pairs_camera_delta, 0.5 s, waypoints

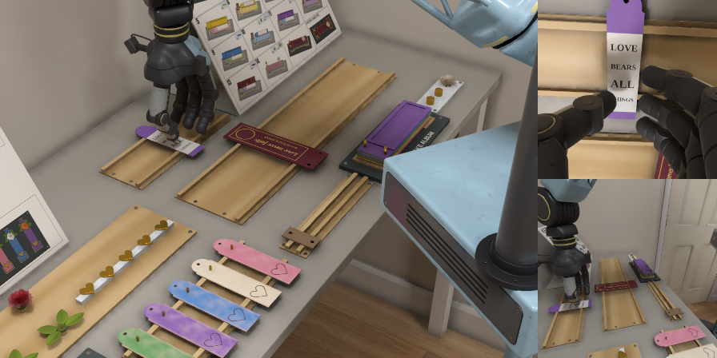R -161 -101 1481, 1 80 59, 55 -50 67, 22, tips 0 -24 176, 30 22 178, 0 22 178, -30 21 178. Camera 853, -1 -80 -60

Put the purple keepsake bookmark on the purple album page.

position x=+0 y=+8 z=+5 rotation rx=+0.0 ry=-0.4 rz=-0.3 grip=-1 thumb thumb_x=+0 thumb_y=+0 thumb_z=+0 index index_x=+0 index_y=+1 index_z=+0 middle middle_x=+0 middle_y=+1 middle_z=+0 ring ring_x=+0 ring_y=+0 ring_z=+0
